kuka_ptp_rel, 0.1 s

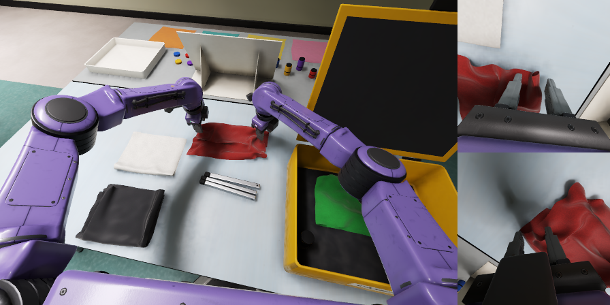R joints 76 8 96 49 -86 -96 -158, 661 -80 40, 18 -10 -98, -74 64 -20, 40. L joints 96 22 57 61 -61 -62 -37, 679 180 41, 26 -2 -97, 96 -2 26, 43. Torso joints 678. Base. Head 6 54. Camera 123 7 644, 58 6 -81, 10 -100 0

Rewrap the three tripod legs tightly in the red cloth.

R: PTP_REL {A1 0.34, A2 0.74, A3 1.22, A4 1.35, A5 0.71, A6 -1.77, A7 1.91}
L: PTP_REL {A1 1.16, A2 0.54, A3 0.11, A4 1.01, A5 0.83, A6 -1.12, A7 0.17}
L: GRIP(48.2)
